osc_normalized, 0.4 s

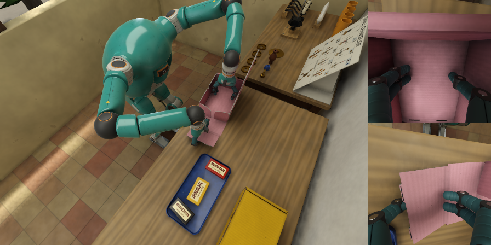R 522 -232 13, -1 21 -98, -7 97 21, 46, tips 0 -32 130, 12 31 131, -12 31 131. L 516 48 19, -1 0 -100, 100 4 -1, 75, tips 0 46 146, 12 -46 147, -12 -46 146. Base. Camera 715 -604 785, -32 43 -84, 85 52 -6

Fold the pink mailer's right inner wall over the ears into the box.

[0.001, 0.006, 0.083, 0.114, 0.011, 0.000, 0.51, 0.000, 0.036, -0.005, 0.000, -0.041, 0.000, 0.000, -0.041, -0.001, 0.000, 0.000, 0.000, 0.000, 0.000, 0.000, -0.15, 0.000, 0.007, -0.002, 0.000, 0.000, 0.000, 0.000, 0.000, 0.000, 0.000, 0.000, 0.000]
